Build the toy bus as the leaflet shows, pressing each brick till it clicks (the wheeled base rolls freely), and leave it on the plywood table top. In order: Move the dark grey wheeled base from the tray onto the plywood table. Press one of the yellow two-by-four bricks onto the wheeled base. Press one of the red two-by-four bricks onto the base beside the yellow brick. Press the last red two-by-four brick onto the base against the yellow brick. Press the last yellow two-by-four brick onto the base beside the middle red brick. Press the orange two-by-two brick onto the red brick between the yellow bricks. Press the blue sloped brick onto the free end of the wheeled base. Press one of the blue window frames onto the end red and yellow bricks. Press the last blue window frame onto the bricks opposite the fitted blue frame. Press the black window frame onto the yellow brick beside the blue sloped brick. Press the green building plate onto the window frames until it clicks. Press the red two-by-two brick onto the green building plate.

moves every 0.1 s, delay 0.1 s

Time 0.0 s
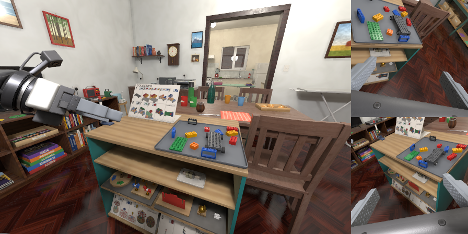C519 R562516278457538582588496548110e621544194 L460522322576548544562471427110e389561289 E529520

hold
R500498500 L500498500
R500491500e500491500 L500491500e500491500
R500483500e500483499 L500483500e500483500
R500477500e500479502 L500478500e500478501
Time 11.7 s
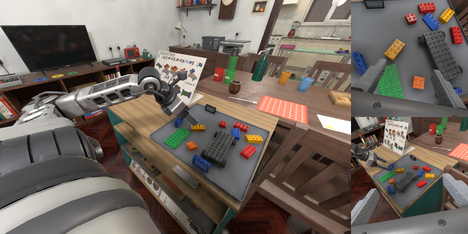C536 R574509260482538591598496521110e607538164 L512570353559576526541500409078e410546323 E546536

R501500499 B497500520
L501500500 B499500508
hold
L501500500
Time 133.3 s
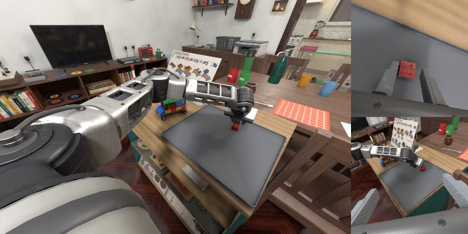C536 R574509260482538591598496521110e607537163 L572590371535580549581500441040e482534342 E546536

L503522504
L503516503
L501509502
hold
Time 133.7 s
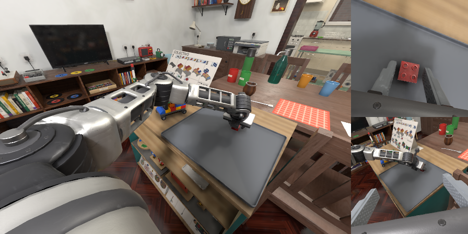C536 R574508260482538591598496521110e607537163 L573598373535580549581500442046e484537341 E546536

L500500500
hold
L500500500500500500474
hold
hold
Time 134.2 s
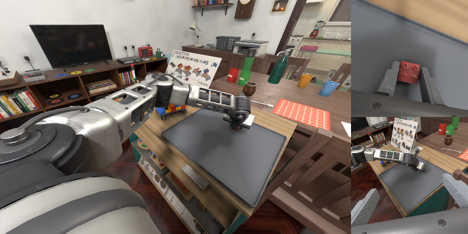C536 R574508260482538591598496521110e607537163 L573598373535580549581500442030e484537341 E546536

hold
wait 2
L500490500
L497479501500501500500
L485475505500503500500
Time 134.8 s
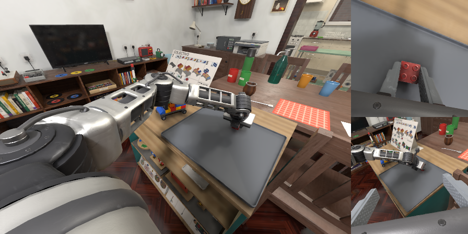C536 R574508260482538591598496521110e607537163 L572594373535580549581500441030e482535342 E546536

L472477510500505500500
L462480514500506500500
L458483516500506500500
L456486516499507500500e452492503
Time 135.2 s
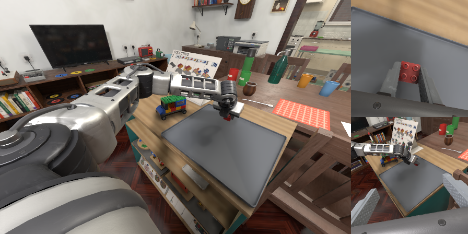C536 R574508260482538591598496521110e607537163 L557585379539580546576500435030e464530345 E546536

L455487517500507500500e453492498
L455488517500507500500e454494495
L455488516500507500500
L455487516500506500500
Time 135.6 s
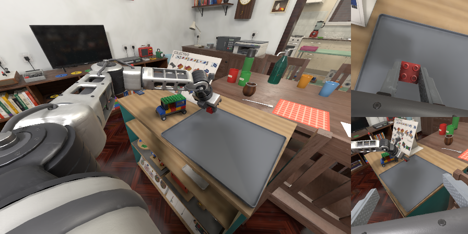C536 R574509260482538591598496521110e607537163 L537579386544580541568500427030e443528343 E546536

L455487517500506500500
L455487517499507500500
L455487517500507501500
L455488516500507501500
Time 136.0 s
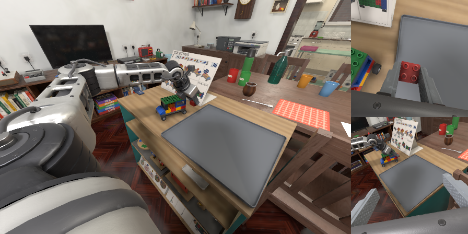C536 R574509260482538591598496521110e607537163 L517573393548580536560500420030e428528337 E546536

L455488516500507500500
L457488516500507500500
L459489515500506500500
L463492513500506501500
